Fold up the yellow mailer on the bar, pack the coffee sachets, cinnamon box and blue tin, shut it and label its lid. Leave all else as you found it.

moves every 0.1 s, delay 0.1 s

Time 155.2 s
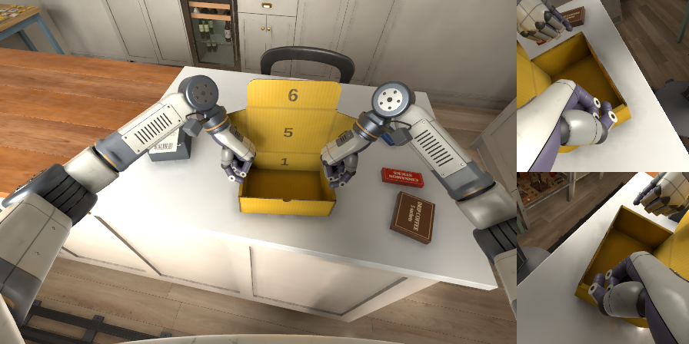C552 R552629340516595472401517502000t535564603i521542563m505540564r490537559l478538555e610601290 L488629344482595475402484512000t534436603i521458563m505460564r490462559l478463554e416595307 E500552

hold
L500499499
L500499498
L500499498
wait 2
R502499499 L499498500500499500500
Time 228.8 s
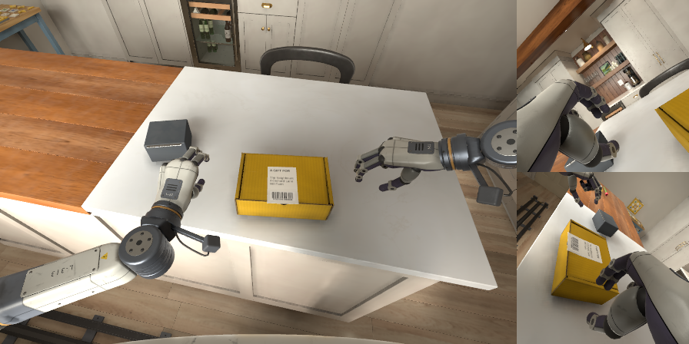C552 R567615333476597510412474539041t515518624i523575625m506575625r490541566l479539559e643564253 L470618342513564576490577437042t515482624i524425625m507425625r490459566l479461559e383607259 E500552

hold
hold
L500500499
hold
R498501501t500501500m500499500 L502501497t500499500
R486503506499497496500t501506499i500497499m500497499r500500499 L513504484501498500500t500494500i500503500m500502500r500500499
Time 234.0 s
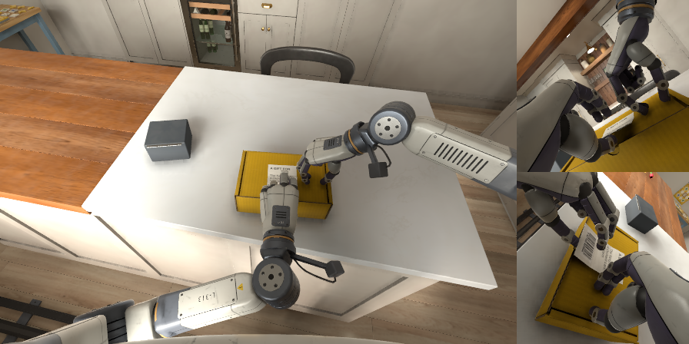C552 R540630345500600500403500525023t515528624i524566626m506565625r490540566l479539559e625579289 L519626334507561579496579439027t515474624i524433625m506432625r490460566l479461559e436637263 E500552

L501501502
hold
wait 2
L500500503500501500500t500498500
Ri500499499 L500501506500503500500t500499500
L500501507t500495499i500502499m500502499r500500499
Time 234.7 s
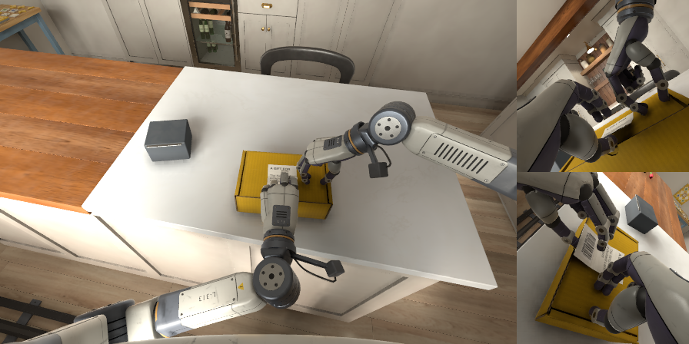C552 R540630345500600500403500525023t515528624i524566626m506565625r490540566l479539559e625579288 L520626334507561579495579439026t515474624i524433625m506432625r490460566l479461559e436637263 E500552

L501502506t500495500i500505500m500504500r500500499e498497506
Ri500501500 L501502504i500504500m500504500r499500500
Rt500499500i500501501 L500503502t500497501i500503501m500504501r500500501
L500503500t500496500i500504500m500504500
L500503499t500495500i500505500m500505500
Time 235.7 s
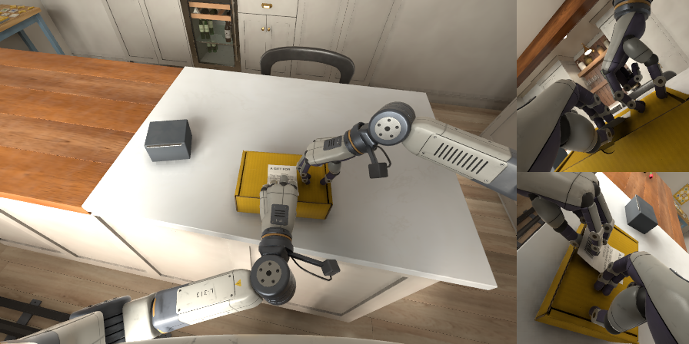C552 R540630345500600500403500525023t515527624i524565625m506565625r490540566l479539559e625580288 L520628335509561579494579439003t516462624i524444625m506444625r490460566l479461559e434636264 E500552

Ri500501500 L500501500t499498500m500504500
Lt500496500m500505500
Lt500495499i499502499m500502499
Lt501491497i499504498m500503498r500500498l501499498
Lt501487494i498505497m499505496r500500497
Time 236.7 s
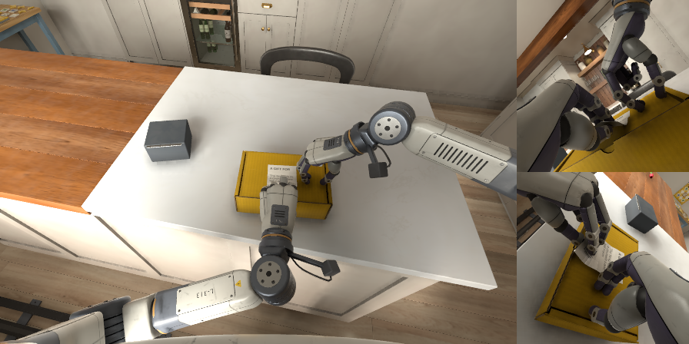C552 R540630345500600500403500525023t515528624i524566625m506565625r490540566l479539559e625579288 L520628335509561579494579439000t515458624i523448625m506447625r490460561l479460555e434636264 E500552

L500500501
L500498503499500500500r500499497l500499498
L501495506498500500500
Rt500499500 L501492508497500500500
L501490509497500500500r499499499l500499499
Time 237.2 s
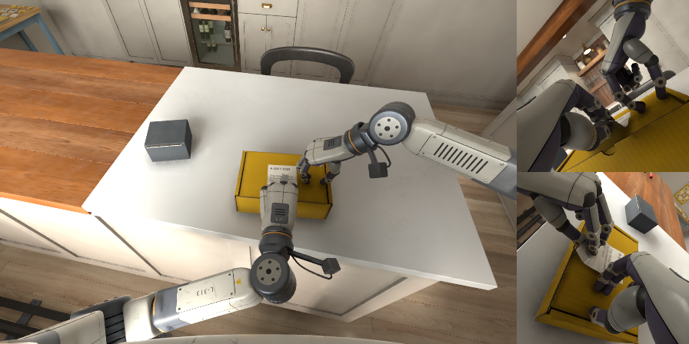C552 R540630345500600501403500525023t515527624i524565625m506565625r490540566l479539559e625579288 L520627336509562578494578438000t515458624i523449625m507447625r490459557l479459552e434636265 E500552

L500490509498500500500
Rt500499501 L500491509498500500500
Ri501501500m500501501 L501491509497500500500i499505498m499507497r500498499
L501491509497500500500
L501491507498500501500
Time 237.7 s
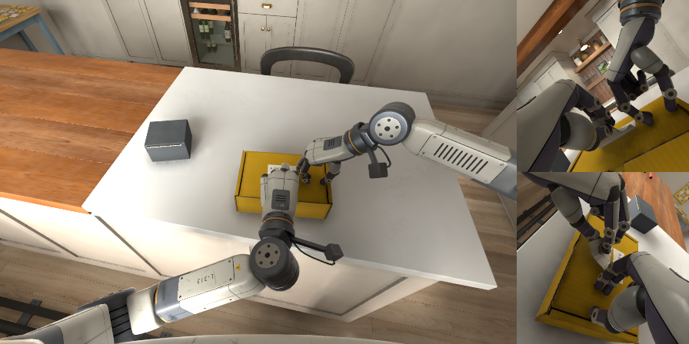C552 R540630345500600501403500525022t515528624i524566625m506566625r490540566l479539559e625580289 L520622339509566575494575435000t514458624i523450625m506447625r490458556l478458551e437635268 E500552

L500491506498500500500
Ri499500500m500501500 L500494503
hold
Rt500499500 L501500501
hold
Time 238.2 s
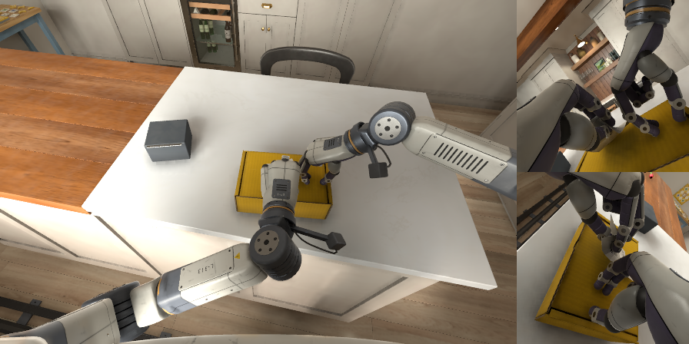C552 R540630345500600501403500525023t515528625i524566625m506566625r490540566l479539559e625579288 L520619341509568573494573432000t514457623i524450625m506448625r490457556l478458551e438635270 E500552

hold
R511493504500501500500
R522482509500502500500 L500500501
R528476517 L500496501501500500500t503490497
R526479521t500501500 L501492501502499500500e501498506
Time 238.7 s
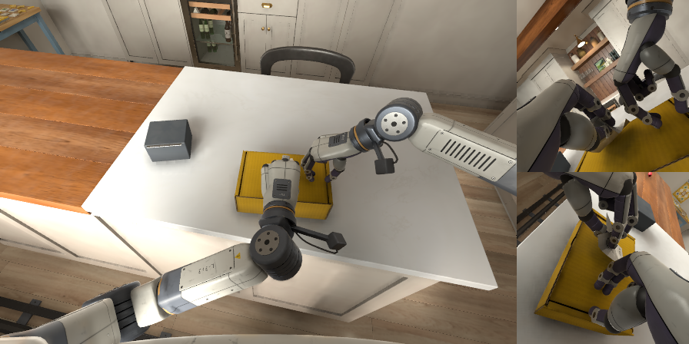C552 R544627346500600500403500526024t515527624i523566625m506566625r490540566l479539559e627578287 L520619341509568573494573432000t514457623i524450625m506448625r490457556l478458551e439635270 E500552

R521483520 L501489503503499500500
R515487517 L500489505504500500500
R508493510 L500489505506500500500
L500489505507500499500
L501490505508500499500
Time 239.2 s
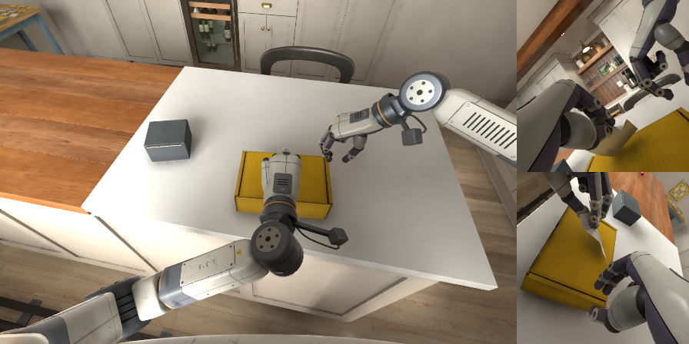C552 R553619354500600500404500526023t515528624i523566625m506566625r490540566l479539559e627575287 L520614343508563577494577437000t515457624i524449625m506448625r490457556l478458551e439633272 E500552

L500492505507500499500
L501495504
R500501500 L500498502502500500500
hold
hold
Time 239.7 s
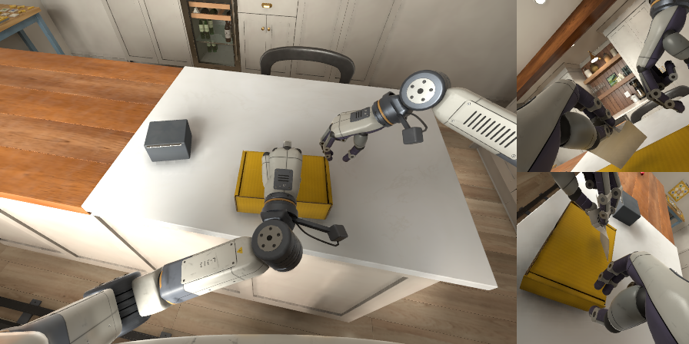C552 R553619355500600500403500526023t515528624i523566625m506566625r490540566l479539559e627575287 L521610345509556583495583444000t515457624i524449625m506448625r490457556l478458551e438633274 E500552

hold
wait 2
L500500500
hold
hold
L498501501503505504500
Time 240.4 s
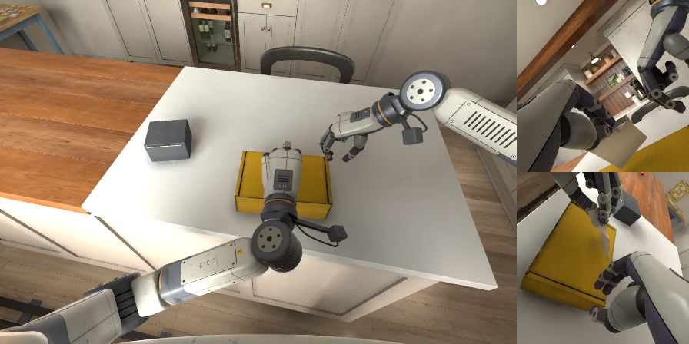C552 R553619354500600500403500526023t515528624i523566625m506566625r490540566l479539559e627575287 L521610345509555583495583445000t515457624i524449625m506448625r490457556l478458551e438633274 E500552

L497503503506511507500
L497506506508514509500
L498509507509514510500
L499510506508512510500e471485512
L500508504506511509500
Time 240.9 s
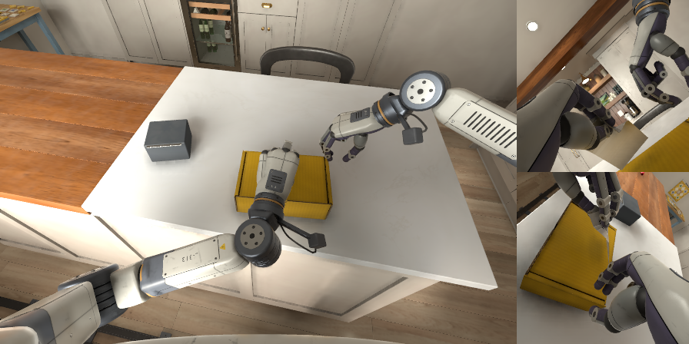C552 R553619354500600500404500526023t515528624i523566625m506566625r490540566l479539559e628575287 L520611347517548586476587456000t515457624i524449625m506448625r490457556l478458551e427629277 E500552

L500505502504507506500
hold
hold
hold
hold
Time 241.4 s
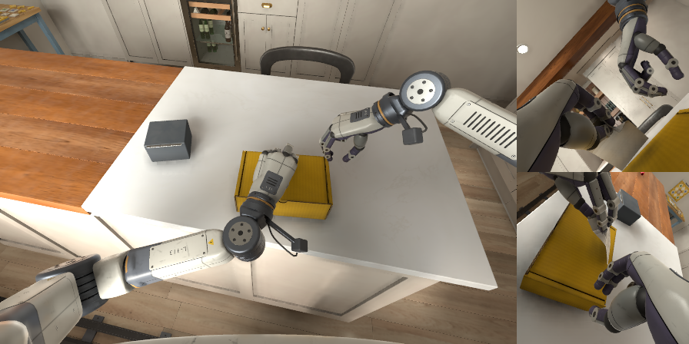C552 R553619354500600500404500526023t515528624i523566625m506566625r490540566l479539559e627575287 L520614348521545587465586464000t515457624i524449625m506448625r490457556l478458551e420625280 E500552

L500504500500499499500
L501509499499498498500
L501511496499494497500
L501510494498490496500
L501509492496489494500
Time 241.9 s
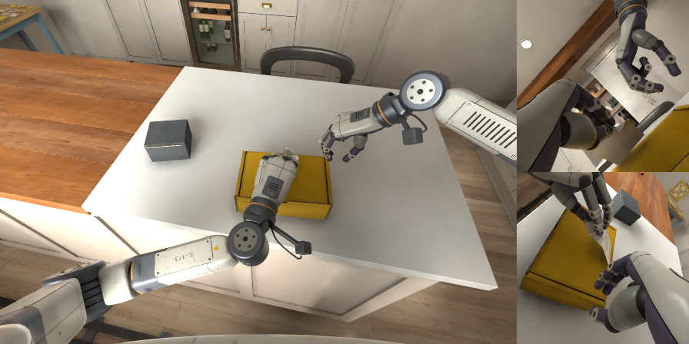C552 R553619354500600500403500526023t515528624i523566625m506566625r490540566l479539559e628575287 L520617347518545588470587462000t515457624i524449625m506448625r490457556l478458551e422627277 E500552

R497500501 L501510492495489493500
R480504505 L500509493494490493500
R460508509 L500509495493491492500
R448511511e472507530 L499507499492493492500
R448511512 L499506501493495492500
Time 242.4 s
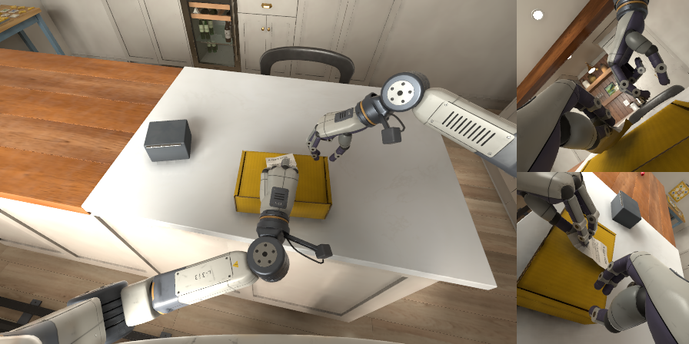C552 R543621357500600500403500526023t515528624i523566625m506566625r490540566l479539559e623577292 L520622344509552585488585449000t515457624i524449625m506448625r490457556l478458551e432633270 E500552

R457512509 L499503501496497495500
R467513506
R476515502
R482515502
R487513501
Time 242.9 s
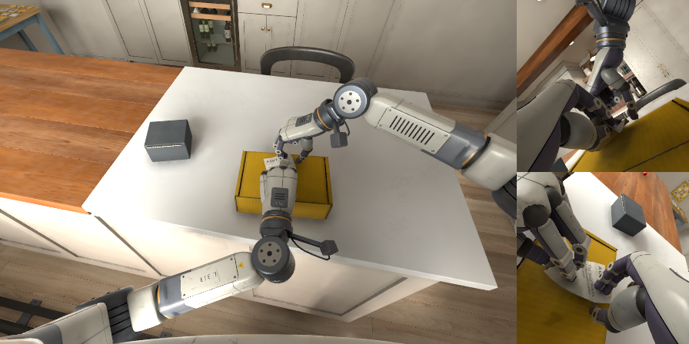C552 R525628360500600500403500526023t515528624i523566625m506566625r490540566l479539559e610581303 L520623344509556583495583444000t515457624i524449625m506448625r490457556l478458551e435635268 E500552

R490510501
R494508500
Rt500501500i501502501
R499507500499500500500m500503502
Rt501504499i501502501
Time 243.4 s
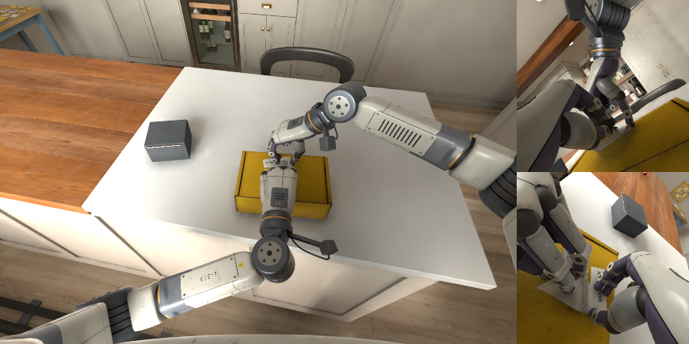C552 R521630361500600501404500526024t514525625i523564625m506564624r490540566l479539559e607582305 L520623345509556583495583445000t514457624i524450625m506448625r490457556l478458551e435635268 E500552

Ri501503501
Rt501505499i501504501m500504502 L500499501t502495498i499503499m500504498
Rm500505502 L500498502t499500500i500501500m500501500
Ri501505501m500506502 L500498502t500502500i500498500m500498500
Ri500505501m500505502 L500499502t500504500i500495500m500495500
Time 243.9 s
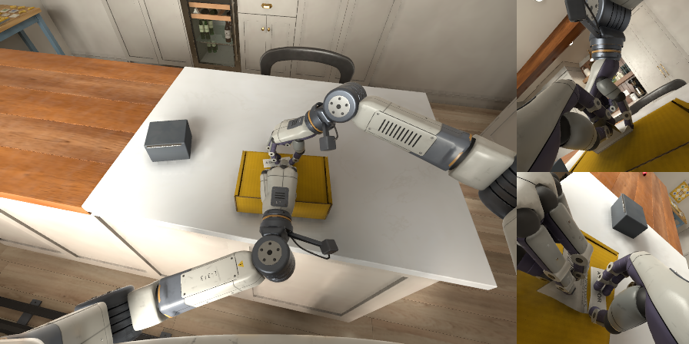C552 R521630361500600501404499527022t515527624i524564625m506565625r490540566l479539559e607582305 L520623345509556583495583445000t514459624i524450625m506448626r490457556l478458551e435635269 E500552

Rt501503500 Lt501507500i501487501m500491500r500501502l500501501
Lt502508500i500491500m500494500r500503503l500500503
Lt502507500r500501505l500501504
Rm501503502 Lt502505500r500501503l501503504
Lt501506499i500497500m500496500r500500502l501502504
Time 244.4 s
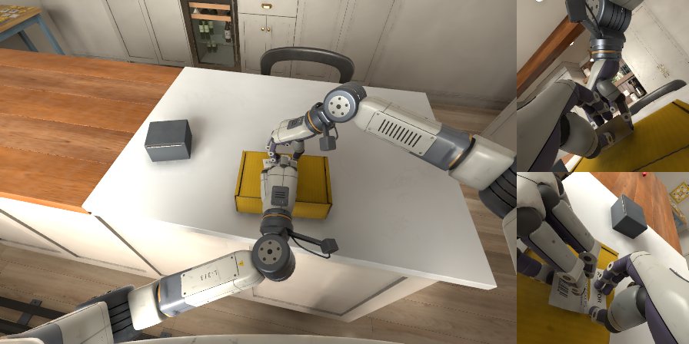C552 R521630361499600501404499526024t515528625i524567626m506566625r490540566l479539559e607583305 L520623345509556583495583445015t515469624i524439625m506440625r490459560l478459555e436635269 E500552

Ri500502500 L500502502t501505499r500501505l501501504
Rt501504499i500501500 L500503501t501507499i500495500m500494500
Lr500501503
L499502501t501504500r500500502
Ri500499500 Lt500501501r500500501
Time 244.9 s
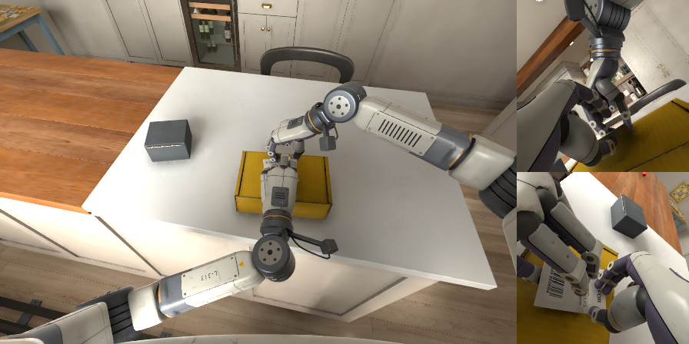C552 R521630361499600501404499527024t515527625i524568626m507566625r490540566l479539559e607583305 L520623345509556583495583445029t516477623i524434625m506433625r490460565l479461559e436635268 E500552

Rm500503502 Lt500499501
Lt499498501
Ri500498500 Lt499497500
Lt499497500
hold
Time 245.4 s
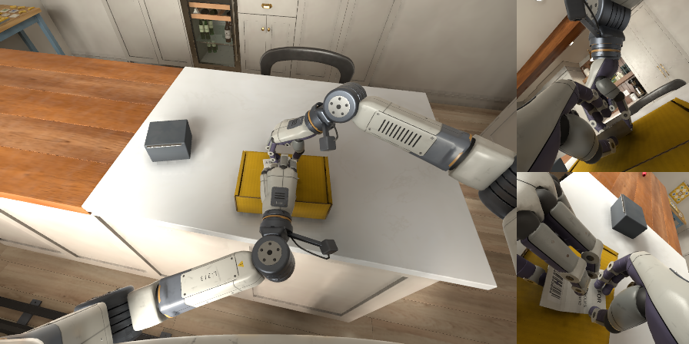C552 R521630361499600501404499527024t515527625i524567626m506566625r490540566l479539559e607583305 L520623345509556583495583445028t516476624i524434625m506433625r490460566l479461559e435635268 E500552

L500501502t499498500
Ri500498500 L500501503
Rt501505498 Lt499499500
Ri500497499
hold
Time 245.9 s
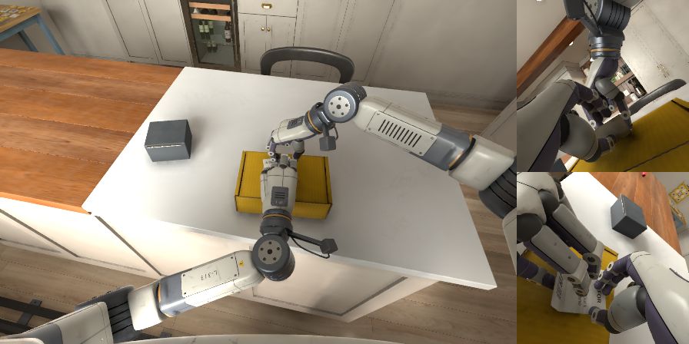C552 R521630361499600501404499527024t515527624i524567626m506566625r490540566l479539559e607583305 L520623345509556583495583445025t515473624i524434625m506433625r490460566l479461559e435635269 E500552

hold
R501508499t501506499i500501500 L499501499499500500500t499501500i500499500m500499500e498500502
R500508498t500504499i500499500m500499500r500500499 L498501496498500500500
Rt501507499i500497500m500497499r500500498l500500498 L498501495498500501500
Rt501511498i499495499m500494499r500500497l501500497 L498501494497500501500
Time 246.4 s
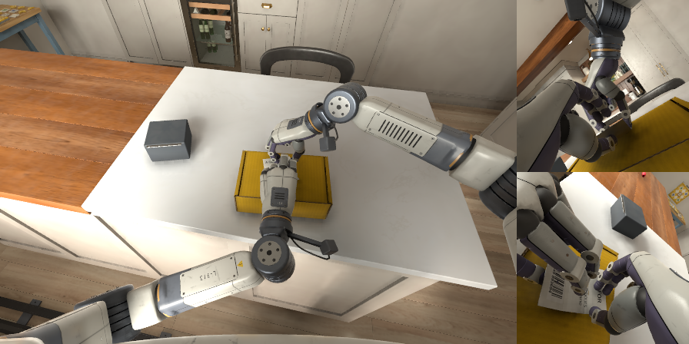C552 R520629361499600501404499527023t515527624i524564625m506566625r490540566l479539559e607583305 L520623344509557582495582443027t516474624i524433625m506432625r490460566l479461559e435635269 E500552

Rm500495499r500500497 L498501493497500500500
R501508499t501509498i499497499m500498499r500500497l501501497 L499501492497500500500t500501500
Rt501506499i500501500m500501500r500500497 L499501493
Rt501503500i501503501m500503501r500500497l500500498 L499501494497500500500
Rt501501500i501504501l500501498 L498501493497500500500
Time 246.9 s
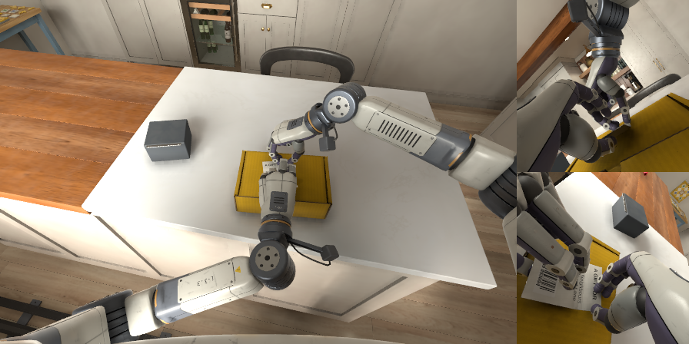C552 R521630361500600500404500527015t514531623i523560624m506561624r491540561l479540555e607582305 L519624341509560579494580440028t514475624i524433625m506432625r490460566l479461559e434635267 E500552

Rt501497501i501506501m500504501r500500504l500500503 L498500492497500500500
Rt501497501i501506501l500500504 L499501495t501499500
Rt501497501i500506502m500504501
Rr499500502l500500502
Ri500505501
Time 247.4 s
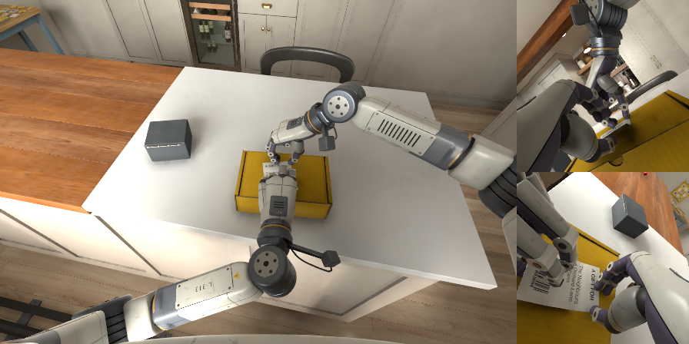C552 R521629361500600500404500526021t514529624i523564625m506565625r491540565l479540558e607582305 L519624338509563577494578438027t515474624i524433625m506432625r490460566l479461559e435636265 E500552

Rt502497501i501506501m500502501r500500501l500499501
Lt500497500i500501500m500501500
Rl500499501 L499502502501500500500t501493499i500503500m500503499r500499498l500500498
Rt502497501 L499504501502500500500t500495500i500504500m500505500r500499500l500500501
Rt503497501m500501501 L499505501t500497500i500504500r500500501l500500501
R508501499i500504501 L500505500t499497500i500504500m500504500
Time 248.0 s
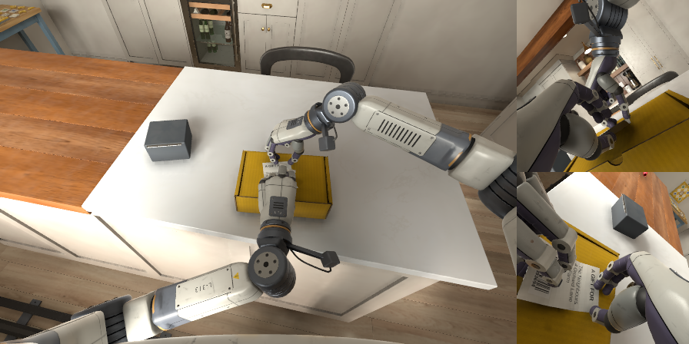C552 R520629361500600501404500526023t514528624i524566625m506566625r490540566l478539560e607582305 L519625338509562578494579439019t516469624i524435625m506435625r490459565l479461559e434636265 E500552

R520487499 L500504500t500496500i500504500m500505500
R535479497t501499500e524485486 L500504499i500505500m500505500
R545479493t499501500i500497500m500499500 L501503497t500496500i500505500m500505500
R549486490t498502499m500499499 L501502496t500496500i500505500m500505500
R550489489i500497499 Lt500496500i500505500m500505500
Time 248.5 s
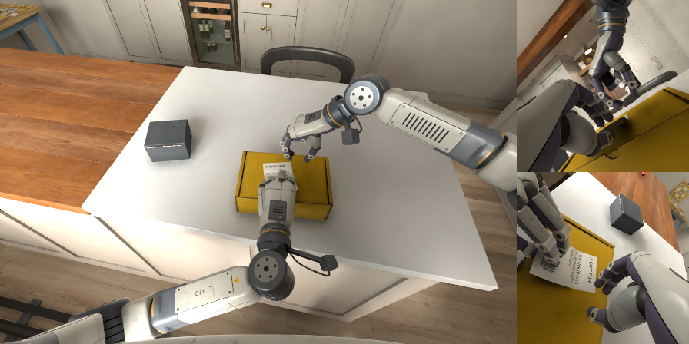C552 R532624359500600500404500527027t517526625i524569626m506567626r490540566l478539560e616578299 L519627336509561578494579439008t515465624i524442625m506442625r490460566l479461560e434636263 E500552

R545491492 L499501500t500496500i500505500m500505500
R536493494 L499501501t500496500i500505500m500504500
R523496496 L500498501t500496500
R511498498 L501493502t500496499i499502499m500502499r500500499l500500499
L501488504t500492497i498504498m500503498r500500497l501500497e503499508
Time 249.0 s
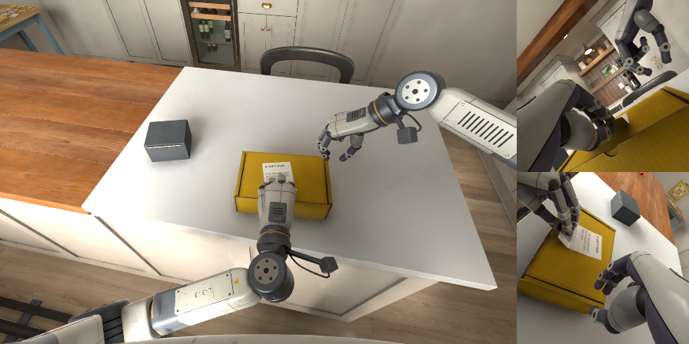C552 R552619355500600500404500526023t515528624i524566625m506566625r490540566l478539560e627575288 L519627336509561579494579439000t515461625i524448626m506448626r490460566l479461560e434636263 E500552

L501485506501500500500t501492496m499504497e503498510
L501485507503500500500t501490497i499505499m499506498r500500497l501499497e503498509
L501484508504500499500t501493498i500503499m500504498r500500497l501500497e502498508
L501484507505500499500i500503499r500500497l500500498e502497508
L501484507507500499500t502492498m500505498r500500497l500500498
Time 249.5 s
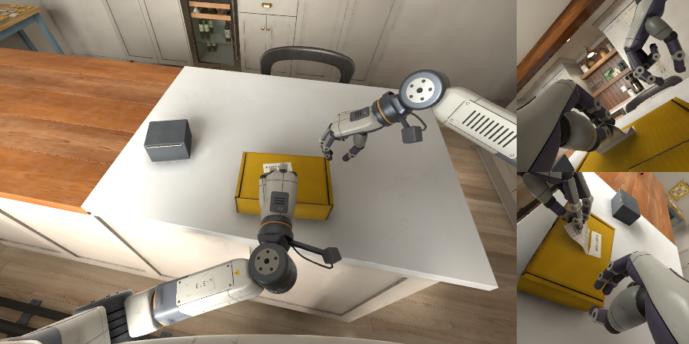C552 R553619355500600500404500526023t515528624i524566625m506566625r490540566l478539560e627575287 L519620339509559580495581442000t515460624i523449626m506449626r490460562l479461556e435635266 E500552

L501485508508500499500t502492497i499503499r500500497l500499498
L501487510508500499500i499504498l500499498
L500489511507500499500r500499498l500499498
L501491510507500499500t501493498m499503498
L501494507506500500500t501495498i499503499r499499499l500499499
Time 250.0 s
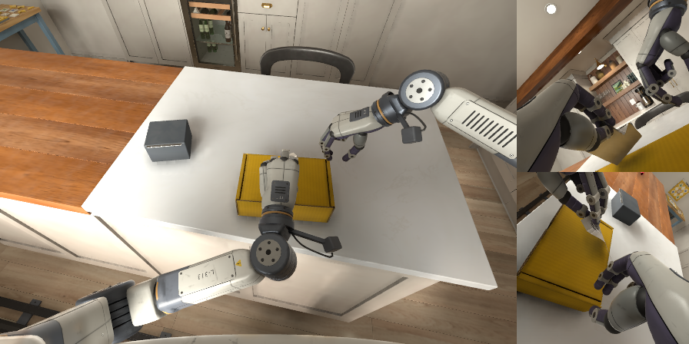C552 R553619355500600500404500526023t515528624i524566625m506566625r490540566l478539560e627575288 L520612344510548587496588452000t515459624i524449625m507450625r491460558l479460552e436634271 E500552

Lt501495499r499498500l500499500
Lm500503499l500500501
L500500500r500499501
hold
hold
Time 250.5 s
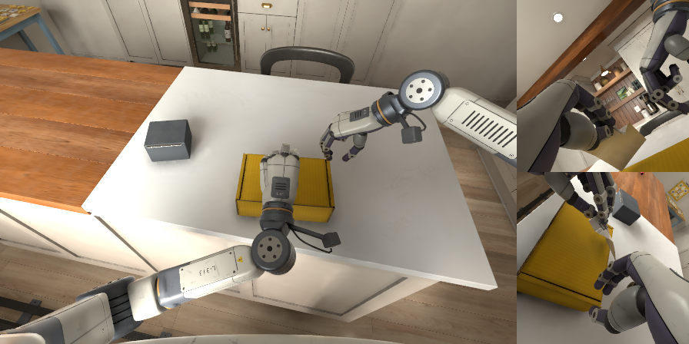C552 R553619355500600500404500526023t515528624i524566625m506566625r490540566l478539560e627575288 L520610346510543590496590457000t515459624i524449625m506450625r490458558l478459553e435633272 E500552

hold
hold
L500500499
hold
L500500499
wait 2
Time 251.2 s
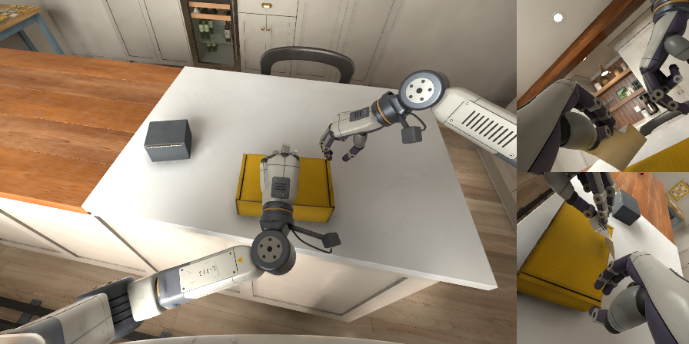C552 R553619355500600500404500526023t515528624i524566625m506566625r490540566l478539560e627575288 L520610346510543590496590457000t515459624i524449625m506450625r490458558l478459553e435633272 E500552

L500501500502506505500
L501501500503512510500
L499503500504516513500
L498505499504516513500e463482515
L497507499504516513500
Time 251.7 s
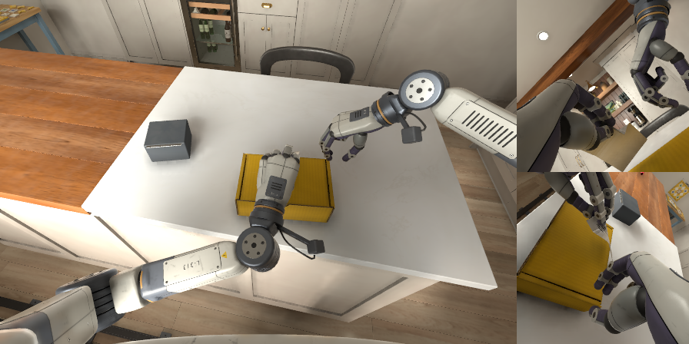C552 R553619355500600500404500526023t515528624i524566625m506566625r490540566l478539560e627575288 L520611346518542589477590463000t515459624i524449625m506450625r490458558l478459553e427630275 E500552

L498506499504514512500
L499504500503509507500
L500502500501504503500
hold
hold
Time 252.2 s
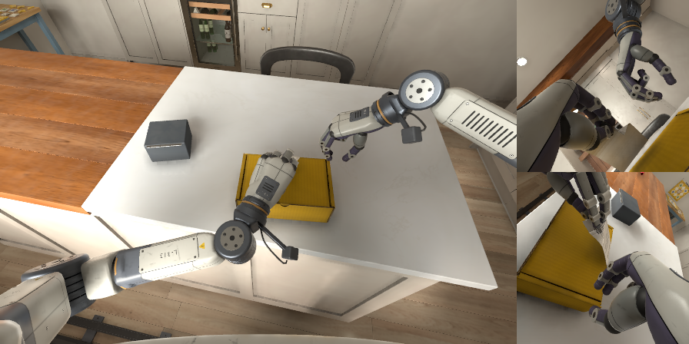C552 R553619355500600500404500526023t515528624i524566625m506566625r490540566l478539560e627575288 L520613345527541587459587472000t515459624i524449625m506450625r490458558l478459553e415623279 E500552

Lt502494498
L500502499
L500505497
L500509495
L500512493502500500500
R489502502 L499514492
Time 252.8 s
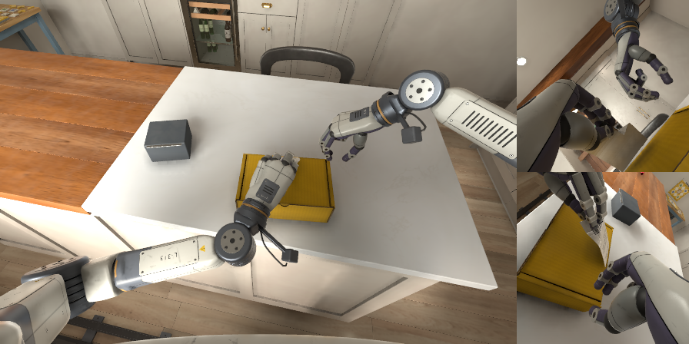C552 R553619355500600500404500526023t515528624i524566625m506566625r490540566l478539560e627575288 L520615344527541587460587472000t515459624i524449625m506450625r490458558l478459553e415624278 E500552

R470506505e486503517 L499514491503500499500
R454510507e477505526 L499513493
R448511508 L499514496502500499500
R452512507 L499510498502500500500
R462513505 L500506499
